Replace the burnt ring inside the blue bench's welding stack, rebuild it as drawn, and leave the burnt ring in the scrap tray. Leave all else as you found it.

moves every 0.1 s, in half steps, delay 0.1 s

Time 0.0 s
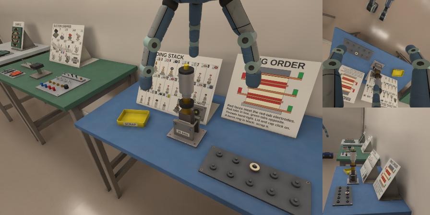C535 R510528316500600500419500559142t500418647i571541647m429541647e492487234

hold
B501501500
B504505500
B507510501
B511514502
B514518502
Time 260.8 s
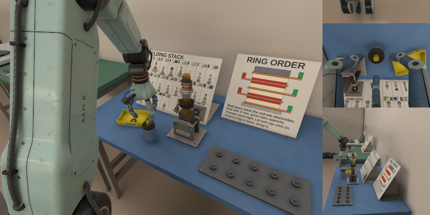C535 R476608395501600499456501590070t500457646i538521646m463521646e469494325

hold
hold
hold
hold
R500510502t500503500i496498500m504498500
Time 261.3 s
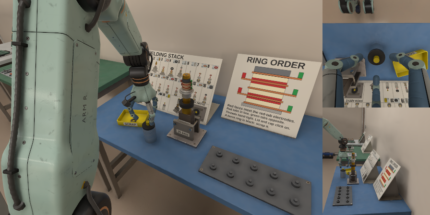C535 R476609395501600500456501590070t500457646i538521646m463521646e469494325

R500522502t500512498i485492497m515491497
R500542500t500505499i493496499m507496499
R500556500t500499501i501501501m498501501
R500558500
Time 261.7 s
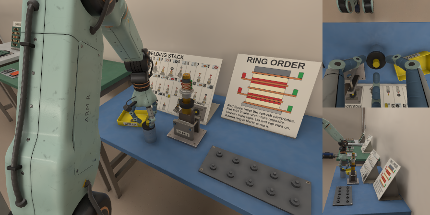C535 R476615395501600499456501590051t500464645i528516645m472516645e469495328

R500552500t500497501i505503501
R500540500m498501500
R500526500
R500512500
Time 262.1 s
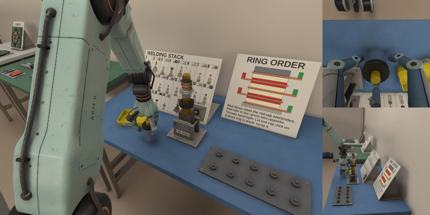C535 R476626395501600499456501590063t500460647i534520647m466520647e470500335

hold
hold
Rt500505500i496497500m504497500
hold
Rt500505500i496497500m504498500
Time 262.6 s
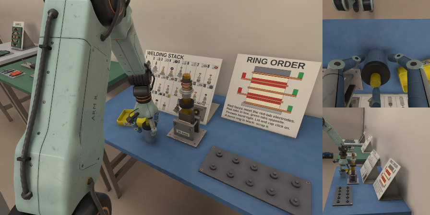C535 R476627395501600500456501590057t500464647i532518647m468518647e471500336

Rt500505500i495498500m505498500
Rt500501500i495498500m505498500
R500500500i495498500m504498500
Rt500505498i495497498m505497498
Rt500516495i484490493m516490493
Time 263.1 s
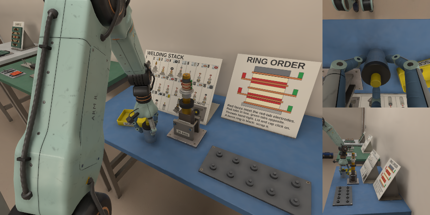C535 R476627395501600500456501590050t500466646i528516647m472516647e470500335

Rt500524491i474485487m526485487
Rt500525490i471483485m529483485
Rm529483485
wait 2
Rm528482485
R500496500
R500486500
R500470500
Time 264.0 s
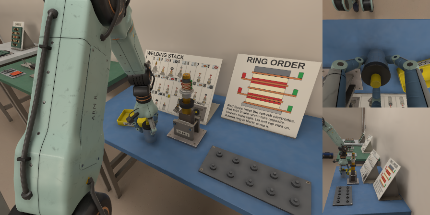C535 R476626395501600500456501590047t500468646i527516646m473516646e470500335

R500442500
R500416500
R500398500
R500392500500494500500
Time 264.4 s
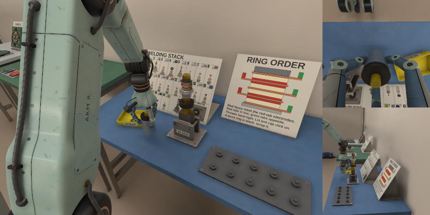C535 R476612395501600500456500590047t500468646i527516646m473516646e469496329

R504392500500476500500
R508390500500456500500
R512390501498436502500
R514392503498424502500
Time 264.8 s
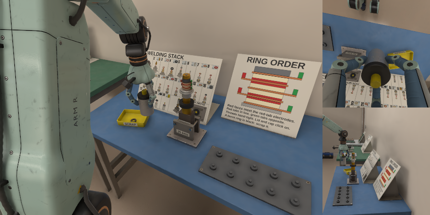C535 R477584395500600500430500572047t500468646i527516646m473516646e467489315

R516392503498418500500
R520392501498416500500
R534396504500412500500
R550406505500408500500
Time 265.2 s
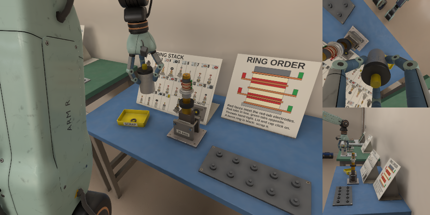C535 R481563395500600500403500524047t500468646i527516646m473516646e467487310

R572424506498406500500
R590446507498410500500
R602464507500418500500
R602480507500426500500
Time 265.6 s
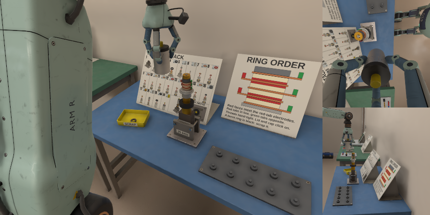C535 R498548397500600500410500457047t500468646i527516646m473516646e470488313

R584500506500442498500
R562516505500458498500
R534524504500476498500
R514526501500490498500
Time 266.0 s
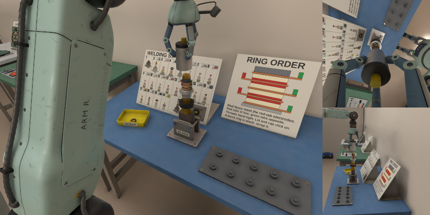C535 R515549398500600500433500426047t500468646i527516646m473516646e476492320

R502516500
R500506500
R500500500500500500500
hold
